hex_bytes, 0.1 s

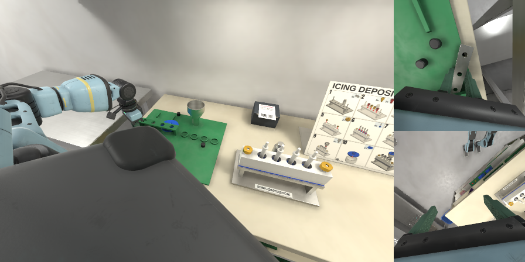R 425 105 -124, 0 100 0, -67 0 75, 110. L -284 506 560, 0 100 0, -66 0 75, 26. Base. Head 48 43. Camera 1410, 0 68 74, 100 0 0

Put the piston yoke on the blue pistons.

8008008008008008000008258247FE7F67F78E4DFD800800800800800
